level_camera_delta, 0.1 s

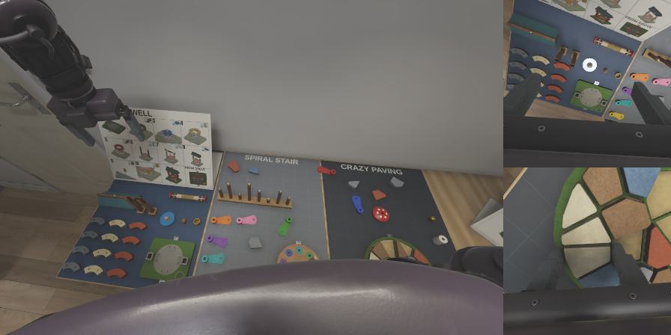R 528 680 24, 0 100 0, -72 0 70, 59. L -338 360 330, 0 100 0, 99 0 14, 110. Base. Head -8 56. Camera 705, 0 83 56, 100 0 0

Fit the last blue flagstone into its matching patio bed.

R499487501500499500500 L500500500500500500500 B500500500 E500500
